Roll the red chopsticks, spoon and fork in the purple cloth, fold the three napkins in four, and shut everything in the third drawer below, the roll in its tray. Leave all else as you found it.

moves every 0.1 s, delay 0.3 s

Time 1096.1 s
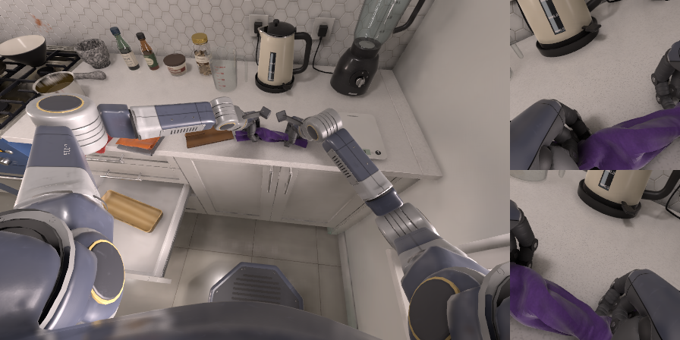C557 R527633368470595504514500599006t517532606i518562608m506544567r490542560l479540554e584608279 L501631372530595496485500401004t518467607i519443606m506454563r490457556l478458551e413562314 E506557

Rt500502499 Lt500492497
Lt500491497
hold
Li501503498
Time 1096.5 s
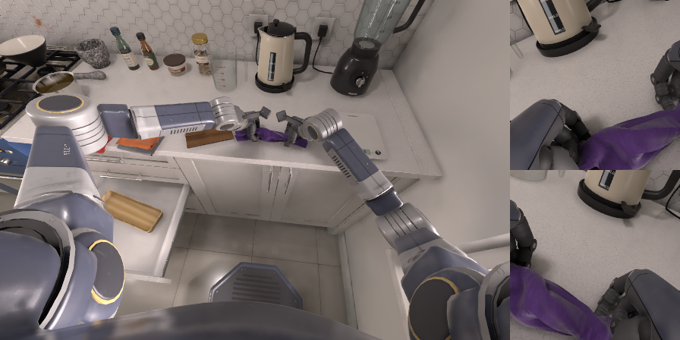C557 R527633368470595504514500599006t518532606i518562608m506544567r490542560l479540554e584608279 L501631372530595496485500401003t518467607i519444606m506454562r490457556l478458551e413562314 E506557

R500499499 L500502500t501491496
R500497499 L500500500
R500494500i500496498 L500497500
R500491500 L500494500
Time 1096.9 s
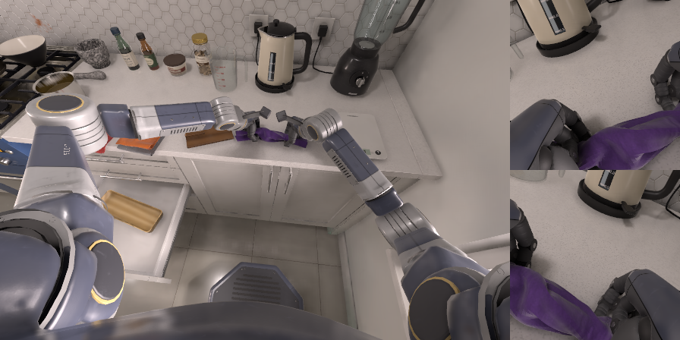C557 R527633368470595504514500599006t518532606i518562608m506544567r490542560l479540554e584608279 L501631372530595496485500401002t518466607i519444606m506454563r490457556l478458551e413562314 E506557

R500490499 L501492499i500503499
R500490498 L501491499t500498499i500502500
R500490498 L500490499t500499500i500500501m500501501r500500501l500501501
R500490498 L500490498i500501500m500501502r500501502l500501502
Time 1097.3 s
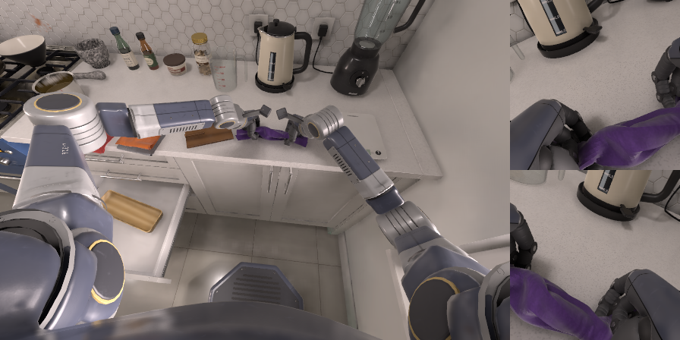C557 R526631368470595504514500599006t518532606i518562608m506544567r490542560l479540554e584607279 L501630371530595495485500401000t518461605i519445606m506454563r490457556l478458551e412561314 E506557

R500490499 L500490498t500498499i500502499m500501502
R500490499 L500491499t500497499i500503499
R500491499 L500492499r500500499
R500492499t500503499 L500493499t501496498i501504498m500499499l501499499e501494501
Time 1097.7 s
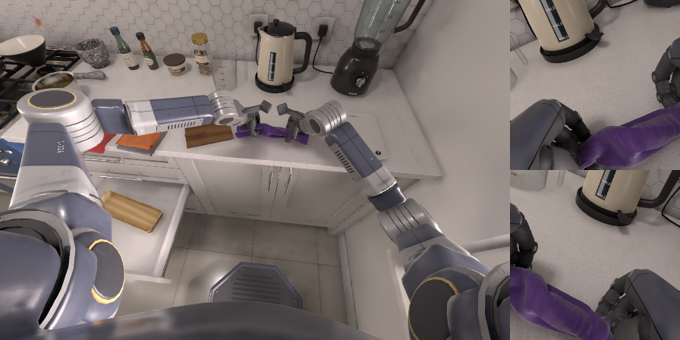C557 R526627368470595504514500599006t518532606i518562608m506544567r490542560l479540554e584606280 L501626371530595496485500401000t518461605i519445607m507456564r490458557l478459552e412559314 E506557

R500495499 L500495499t501495498i501505498r500499498
Li501505497m500499498
R500499499 Ll500500499
Li501505497
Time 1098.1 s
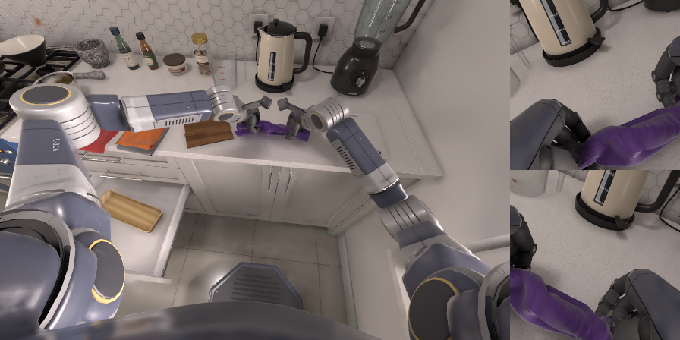C557 R526623368470595504514500599006t518532606i518562608m506544567r490542560l479540554e584604282 L501623371530595496485500401000t518461605i519445607m507455564r490458557l478458552e412557314 E506557

Lt500494497
hold
L500499499
L500498499
R500497498 L500497499
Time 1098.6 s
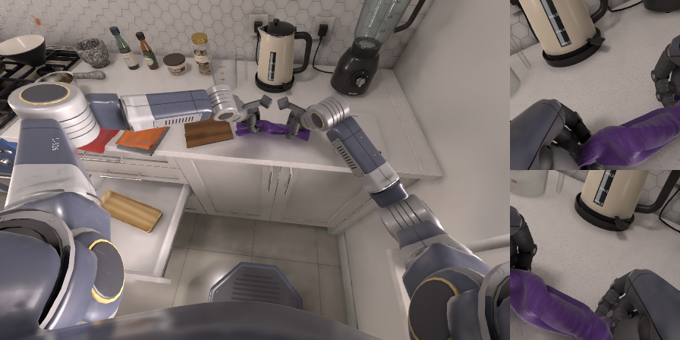C557 R526623368470595504514500599006t517532606i518562608m506544567r490542560l479540554e584604282 L501623371530595495485500401000t518460606i519445607m507455563r490457556l478458551e412556314 E506557

R500495498 L500494498
R500492497 L500491497
R500491496 L500489496
R500490496 L499489496
R500489497 L500488496
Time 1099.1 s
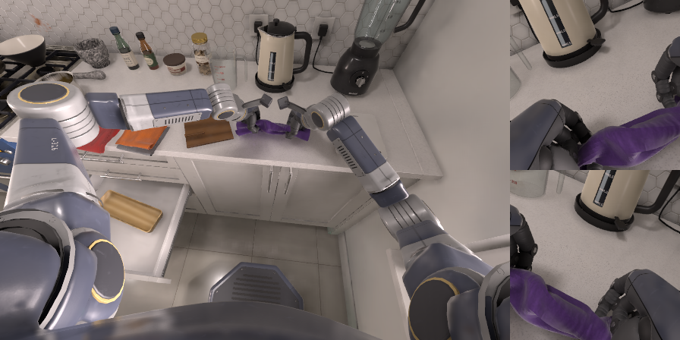C557 R526622367470595504514500599006t517532606i518562608m506544567r490542560l479540554e584604282 L501622371530595495485500401000t518460606i519445607m507455563r490457556l478458551e412556314 E506557

R500488497e503492505 L500487496
R500489496 L500487496
R500490496 L500488496
R500489496 L500488497e501490500
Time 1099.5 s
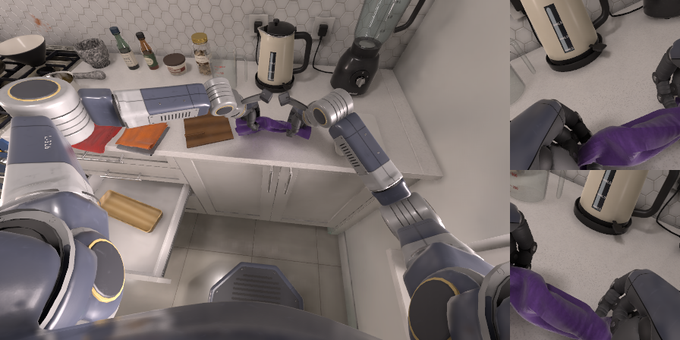C557 R526617366470595504514500599006t517532606i518562608m506544567r490542560l479540554e585602284 L501616370530595496485500401000t517460606i519445607m507455563r490457556l478458551e410553313 E506557

R499489497 L500488497e501490500
R499492497 L500490497
R500494497 L500492497
R500496498 L500495498
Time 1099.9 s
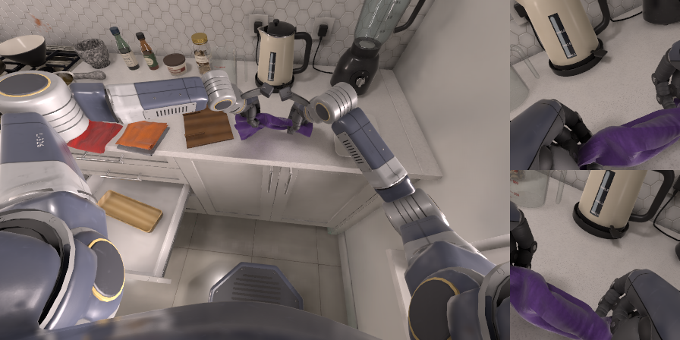C557 R526614365470595505514500599006t518532606i518562608m506544567r490542560l479540554e586601285 L501612369530595496485500401000t517460606i519445607m507455563r490457556l478458551e410550313 E506557

hold
hold
hold
hold
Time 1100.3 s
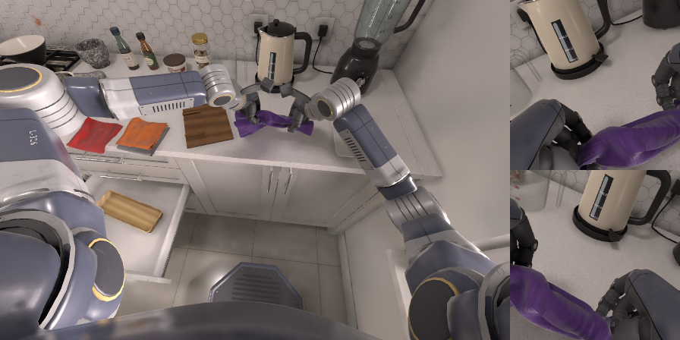C557 R526611365470595504514500599006t518532606i518562608m506544567r490542560l479540554e586600285 L501609368530595496485500401000t517460606i519445607m507455563r490457556l478458551e410548312 E506557

hold
hold
B499501500
B498502500
B497503500
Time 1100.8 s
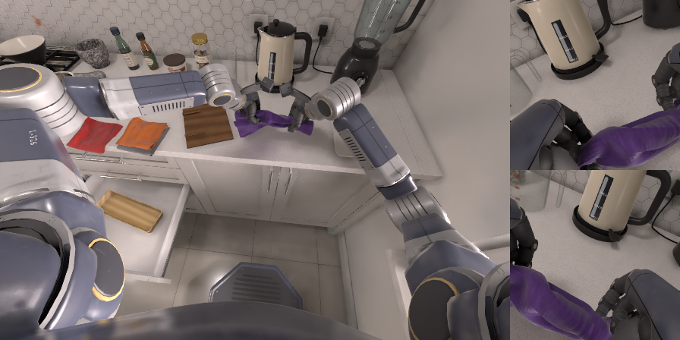C557 R526611365470595504514500599006t518532606i518562608m506544567r490542560l479540554e586600285 L501609368530595496485500401000t517460606i519445607m507455563r490457556l478458551e410548312 E506557

B496504500
B495505500
B494506500
B494506500
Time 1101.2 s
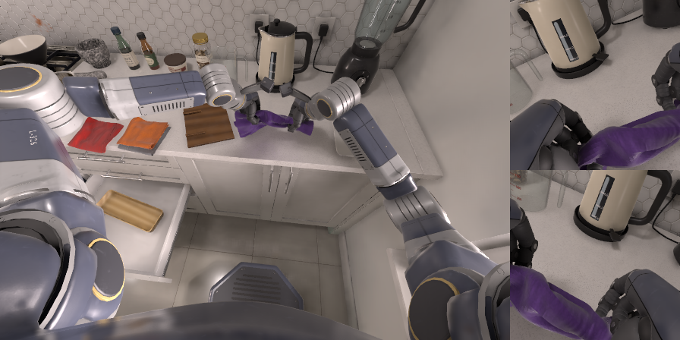C557 R526611365470595504514500599006t518532606i518562608m506544567r490542560l479540554e586600286 L501609368530595495485500401000t517460606i519445607m507455563r490457556l478458551e410549313 E506557

B493506500
B493507500
B493507500
B493507500
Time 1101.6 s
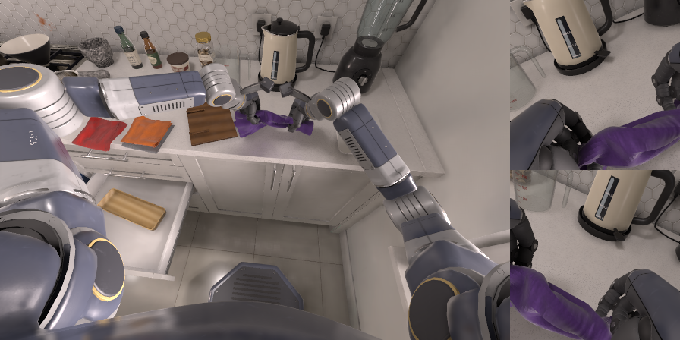C557 R526611365470595504514500599006t518532606i518562608m506544567r490542560l479540554e587600286 L501609368530595496485500401000t517460606i519445607m507455563r490457556l478458551e410548313 E506557

B493507500
B493507500
B493507500
B494506500
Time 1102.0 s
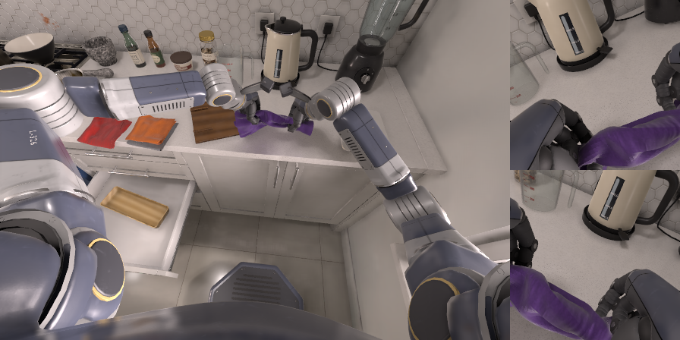C557 R526611365470595504514500599006t518532606i518562608m506544567r490542560l479540554e587600286 L501609368530595496485500401000t517460606i519445607m507455563r490457556l478458551e410548313 E506557

B495505499
B495504499
B496504500
B498503501
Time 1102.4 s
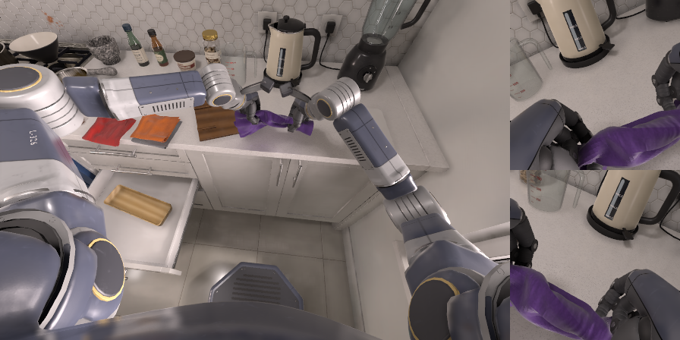C557 R526611365470595504514500599006t518532606i518562608m506544567r490542560l479540554e587600286 L501609369530595496485500401000t517460606i519445607m507455563r490457556l478458551e410549313 E506557

B499501500
hold
B499501500
B498502500
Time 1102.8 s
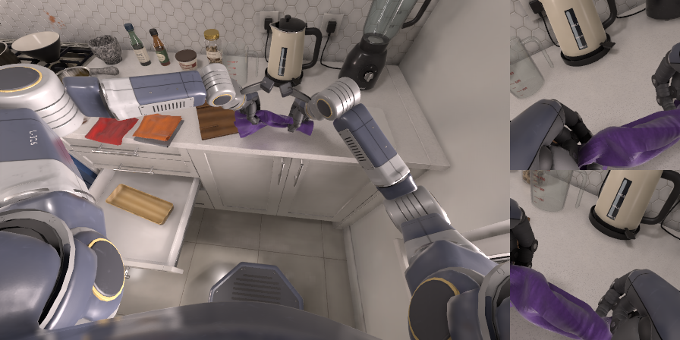C557 R526611365470595504514500599006t518532606i518562608m506544567r490542560l479540554e586600286 L501609369530595496485500401000t517460606i519445607m507455563r490457556l478458551e410549313 E506557

B497503500
B496504500
B495505500
B495505500
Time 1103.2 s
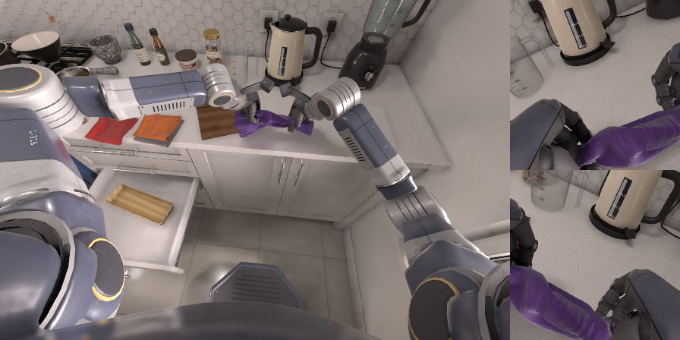C557 R526611365470595504514500599006t518532606i518562608m506544567r490542560l479540554e586600285 L501609368530595495485500401000t517460606i519445607m507455563r490457556l478458551e409549312 E506557

B494505500
B493506500
B493507500
B493508500
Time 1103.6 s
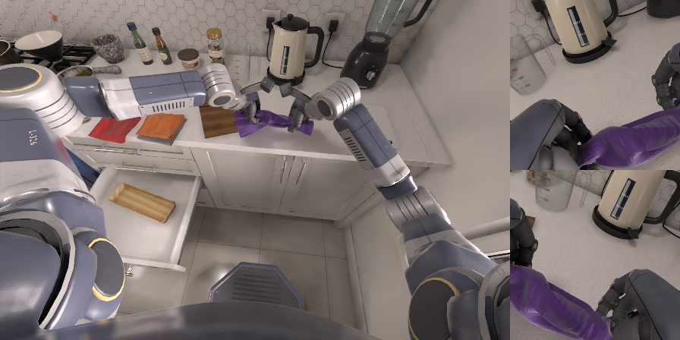C557 R526611365470595504514500599006t518532606i518562608m506544567r490542560l479540554e586600285 L501609368530595496485500401000t517460606i519445607m507455563r490457556l478458551e410548312 E506557

B493507500
B493507500
B493507500
B493507500
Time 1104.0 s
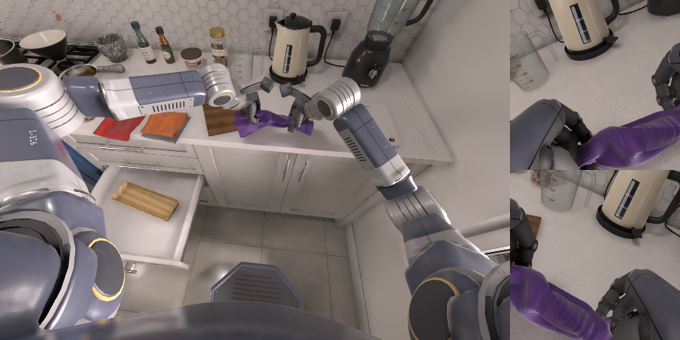C557 R526611365470595504514500599006t518532606i518562608m506544567r490542560l479540554e586600286 L501609368530595496485500401000t517460606i519445607m507455563r490457556l478458551e410548313 E506557

B494506500
B495505500
B495504500
B496504500
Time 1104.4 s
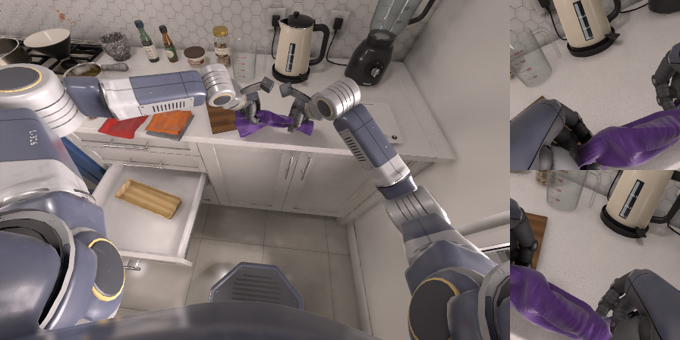C557 R526611365470595504514500599006t518532606i518562608m506544567r490542560l479540554e586600286 L501609368530595496485500401000t517460606i519445607m507455563r490457556l478458551e410549313 E506557

B497503499
hold
hold
B500501501
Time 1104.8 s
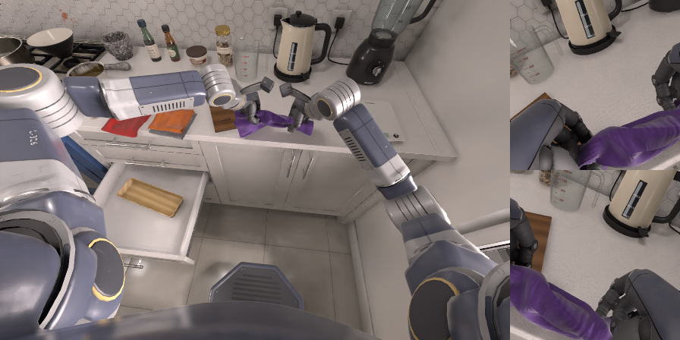C557 R526611365470595504514500599006t518532606i518562608m506544567r490542560l479540554e586600286 L501609369530595496485500401000t517460606i519445607m507455563r490457556l478458551e410549313 E506557

B499502500
B497503500
B496503500
B495504500
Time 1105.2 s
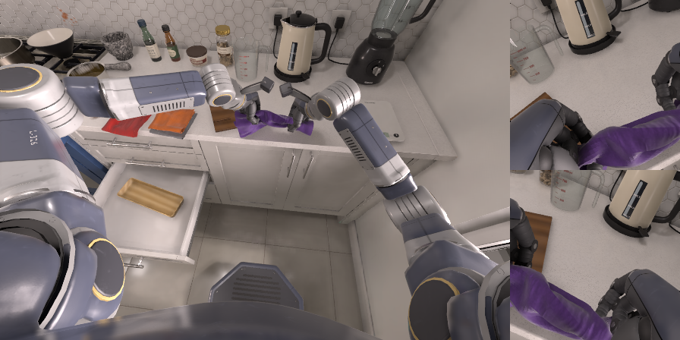C557 R526611365470595504514500599006t518532606i518562608m506544567r490542560l479540554e586600285 L501609369530595495485500401000t517460606i519445607m507455563r490457556l478458551e410549312 E506557

B495505500
B494506500
B493507500
B493507500
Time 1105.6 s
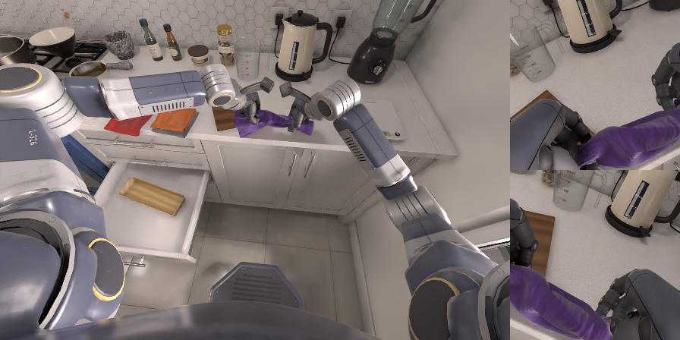C557 R526611365470595504514500599006t518532606i518562608m506544567r490542560l479540554e586600286 L501609368530595496485500401000t517460606i519445607m507455563r490457556l478458551e410548313 E506557

B493507500
B493507500
B492507500
B493507500
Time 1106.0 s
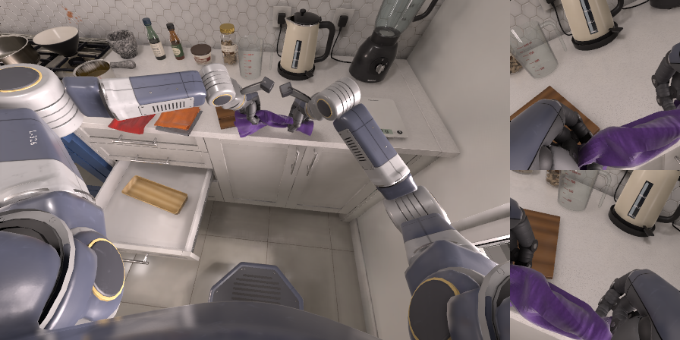C557 R526611365470595504514500599006t518532606i518562608m506544567r490542560l479540554e587600286 L501609368530595496485500401000t517460606i519445607m507455563r490457556l478458551e410549313 E506557

B493507500
B494506500
B494505500
B495505500
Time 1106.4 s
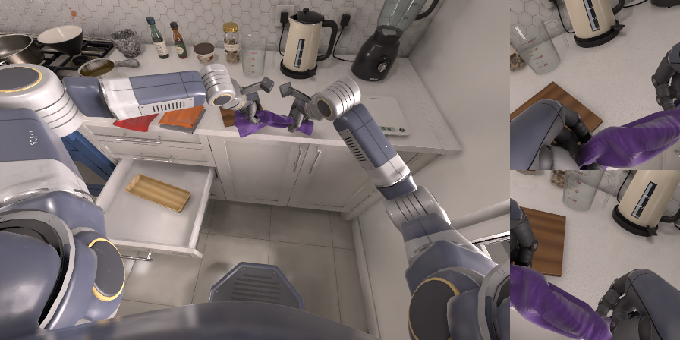C557 R526611365470595504514500599006t518532606i518562608m506544567r490542560l479540554e586600286 L501609369530595496485500401000t517460606i519445607m507455563r490457556l478458551e410549313 E506557

B496504500
B498503500
B498502500
hold
